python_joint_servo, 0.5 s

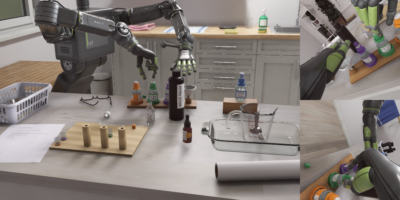R joints 116 43 -120 116 69 -41 27, 500 -115 122, 25 -16 -96, 60 80 2, 13, tips 15 27 124, 15 67 125, 7 43 74, -10 40 66, -21 39 59. L joints 104 22 -125 78 -24 15 127, 600 -9 92, 16 -27 -95, -46 83 -31, 29, tips 56 -104 74, 27 -143 97, 5 -153 102, -17 -145 97, -40 -122 85. Torso joints 423. Base. Camera 1344 -1300 512, -55 77 -32, 82 57 -3
right.servo_j([2.030, 0.745, -2.101, 2.016, 1.196, -0.708, 0.478])
right.gripper.move(0.013)
right.move_thumb(0.015, 0.027, 0.124)
right.move_index(0.015, 0.067, 0.125)
right.move_middle(0.007, 0.043, 0.074)
right.move_ring(-0.010, 0.040, 0.066)
right.move_little(-0.021, 0.039, 0.059)
left.servo_j([1.815, 0.381, -2.175, 1.355, -0.415, 0.267, 2.222])
left.gripper.move(0.029)
left.move_thumb(0.056, -0.104, 0.074)
left.move_index(0.027, -0.143, 0.097)
left.move_middle(0.005, -0.153, 0.102)
left.move_ring(-0.017, -0.145, 0.097)
left.move_little(-0.040, -0.122, 0.085)
torso.move(0.423)
base.move(0.000, 0.000, 0.000)

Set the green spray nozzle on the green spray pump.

right.servo_j([1.751, 0.631, -2.141, 2.318, 0.269, -1.098, 0.790])
right.move_thumb(0.015, 0.028, 0.124)
right.move_index(0.015, 0.066, 0.125)
right.move_middle(0.007, 0.044, 0.074)
right.move_little(-0.021, 0.039, 0.060)
left.servo_j([1.814, 0.381, -2.175, 1.354, -0.415, 0.267, 2.221])
left.gripper.move(0.030)
left.move_thumb(0.056, -0.103, 0.074)
left.move_index(0.026, -0.143, 0.097)
left.move_middle(0.004, -0.153, 0.102)
left.move_ring(-0.017, -0.144, 0.098)
